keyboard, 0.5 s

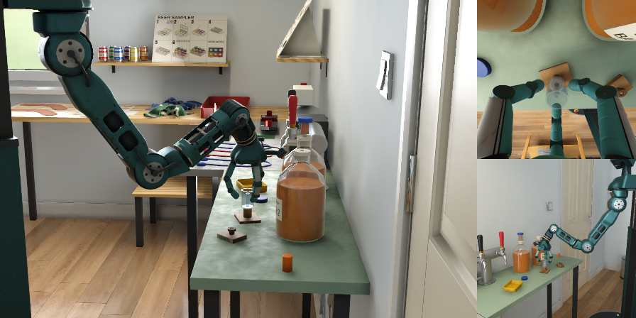R 29 499 1664, 0 100 0, -57 -1 -82, 47, tips 0 -32 152, 27 16 152, -28 16 152. Base. Camera 573, 0 23 97, 100 -1 0

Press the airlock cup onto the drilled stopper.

> f10 x16 thumb 0 6 0 index -6 -3 0 middle 6 -3 0
